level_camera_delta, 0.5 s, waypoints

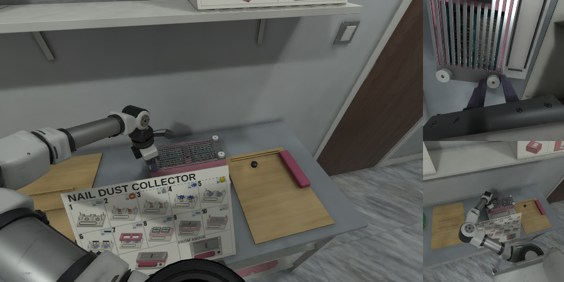R -224 563 449, 1 100 0, 56 -1 -83, 33. Base. Camera 673, 0 70 72, 100 0 0

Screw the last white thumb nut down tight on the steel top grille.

R500500500500500500482 B500500500
